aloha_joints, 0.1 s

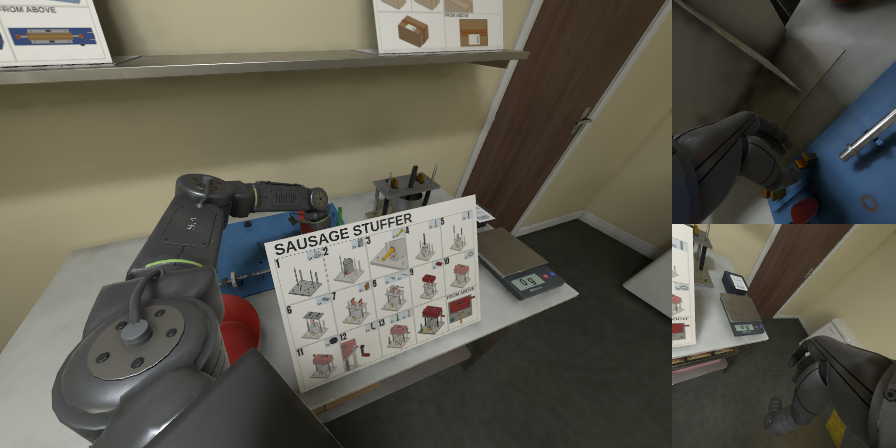R joints 130 67 -110 117 83 -74 51, 495 -269 377, -1 0 -100, 100 0 -1, 29, tips 13 10 91, 13 68 91, 6 36 62, -8 34 55, -18 33 50. L joints 81 65 -107 74 124 -67 -127, 484 399 69, 28 7 -96, 47 86 20, 25, tips 13 -21 104, 20 -58 105, 6 -58 105, -8 -34 55, -18 -33 50. Torso joints 759. Base. Head 41 40. Camera 118 55 638, 58 49 -65, 65 -76 0
[1.405, 1.129, -1.863, 1.288, 2.156, -1.162, -2.224, 0.31, 0.013, -0.021, 0.104, 0.020, -0.058, 0.105, 0.006, -0.058, 0.105, -0.008, -0.034, 0.055, -0.018, -0.033, 0.050, 2.261, 1.166, -1.921, 2.047, 1.448, -1.293, 0.893, 0.36, 0.013, 0.010, 0.091, 0.013, 0.068, 0.091, 0.006, 0.036, 0.062, -0.008, 0.034, 0.055, -0.018, 0.033, 0.050, 0.759, 0.000, 0.000, 0.000, 0.707, 0.706]

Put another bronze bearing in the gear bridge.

[1.323, 1.080, -1.851, 1.196, 2.186, -1.124, -2.290, 0.31, 0.013, -0.021, 0.104, 0.020, -0.058, 0.105, 0.006, -0.058, 0.105, -0.008, -0.034, 0.056, -0.018, -0.033, 0.050, 2.260, 1.166, -1.921, 2.047, 1.448, -1.293, 0.893, 0.36, 0.013, 0.010, 0.090, 0.013, 0.068, 0.091, 0.006, 0.036, 0.062, -0.008, 0.034, 0.055, -0.018, 0.033, 0.049, 0.759, 0.000, 0.000, 0.000, 0.705, 0.706]
